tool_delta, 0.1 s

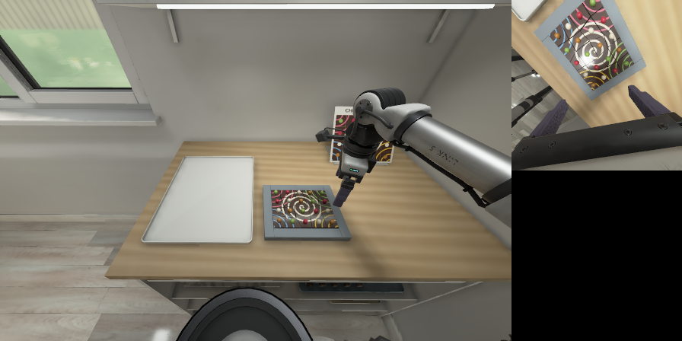R 235 353 325, 0 100 0, 39 0 92, 110. Base. Head -8 42. Camera 535, 0 67 74, 100 0 0

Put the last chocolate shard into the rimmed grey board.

done
